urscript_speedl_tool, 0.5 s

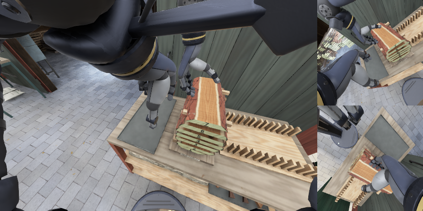R 147 205 292, 71 66 -26, -62 75 23, 73, tips 15 3 125, 21 91 125, 4 91 125, -12 91 122, -27 93 108. L 5 168 163, 0 100 0, -36 0 -93, 73, tips 15 -3 125, 24 -91 125, 6 -90 125, -10 -40 66, -21 -39 59. Base. Head 0 45. Camera 1499, 0 71 71, 100 0 0

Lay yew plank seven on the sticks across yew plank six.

halt
